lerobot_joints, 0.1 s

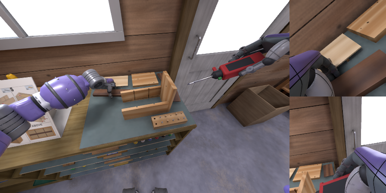R joints 45 119 -22 121 137 -27 25, 443 -295 335, 11 63 -77, 98 -17 0, 33, tips -5 20 122, 21 65 124, 5 72 125, -12 78 122. L joints 80 45 -68 87 39 -57 48, 612 217 28, 1 0 -100, -100 1 -1, 64, tips 15 -7 124, 21 -86 125, 4 -86 126, -12 -87 122. Torso joints 440. Base. Head 0 49. Camera 160 0 501, 66 0 -75, 0 -100 0
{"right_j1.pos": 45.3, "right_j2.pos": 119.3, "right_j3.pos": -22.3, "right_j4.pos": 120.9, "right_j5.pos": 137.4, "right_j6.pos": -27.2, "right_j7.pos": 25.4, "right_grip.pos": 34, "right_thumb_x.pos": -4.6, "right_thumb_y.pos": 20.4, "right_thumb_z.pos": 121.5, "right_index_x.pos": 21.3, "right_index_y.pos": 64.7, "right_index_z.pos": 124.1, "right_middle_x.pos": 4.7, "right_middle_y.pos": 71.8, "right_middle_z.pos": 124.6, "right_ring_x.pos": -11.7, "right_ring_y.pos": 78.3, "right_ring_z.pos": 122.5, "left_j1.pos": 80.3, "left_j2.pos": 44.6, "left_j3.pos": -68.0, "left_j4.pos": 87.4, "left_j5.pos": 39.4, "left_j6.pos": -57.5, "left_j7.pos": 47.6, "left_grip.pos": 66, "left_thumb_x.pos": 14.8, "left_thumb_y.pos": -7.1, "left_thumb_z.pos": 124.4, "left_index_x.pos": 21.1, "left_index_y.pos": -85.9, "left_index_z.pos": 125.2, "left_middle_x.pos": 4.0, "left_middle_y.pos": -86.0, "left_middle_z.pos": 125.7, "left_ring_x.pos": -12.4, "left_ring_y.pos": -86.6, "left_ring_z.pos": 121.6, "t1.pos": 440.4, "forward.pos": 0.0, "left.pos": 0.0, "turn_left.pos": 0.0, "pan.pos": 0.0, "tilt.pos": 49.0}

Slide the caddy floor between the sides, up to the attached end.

{"right_j1.pos": 45.3, "right_j2.pos": 119.4, "right_j3.pos": -22.3, "right_j4.pos": 120.9, "right_j5.pos": 137.4, "right_j6.pos": -27.3, "right_j7.pos": 25.4, "right_grip.pos": 19, "right_thumb_x.pos": 7.8, "right_thumb_y.pos": 54.7, "right_thumb_z.pos": 112.4, "right_index_x.pos": 20.4, "right_index_y.pos": 51.0, "right_index_z.pos": 119.1, "right_middle_x.pos": 4.4, "right_middle_y.pos": 56.6, "right_middle_z.pos": 118.6, "right_ring_x.pos": -11.2, "right_ring_y.pos": 73.3, "right_ring_z.pos": 121.9, "left_j1.pos": 80.4, "left_j2.pos": 44.5, "left_j3.pos": -68.1, "left_j4.pos": 87.0, "left_j5.pos": 40.0, "left_j6.pos": -57.5, "left_j7.pos": 47.1, "left_grip.pos": 56, "left_thumb_x.pos": 14.8, "left_thumb_y.pos": -11.9, "left_thumb_z.pos": 124.4, "left_index_x.pos": 21.1, "left_index_y.pos": -80.1, "left_index_z.pos": 125.2, "left_middle_x.pos": 4.0, "left_middle_y.pos": -80.5, "left_middle_z.pos": 124.8, "left_ring_x.pos": -12.4, "left_ring_y.pos": -81.8, "left_ring_z.pos": 121.6, "t1.pos": 440.5, "forward.pos": 0.0, "left.pos": -0.1, "turn_left.pos": 0.0, "pan.pos": -0.1, "tilt.pos": 48.8}
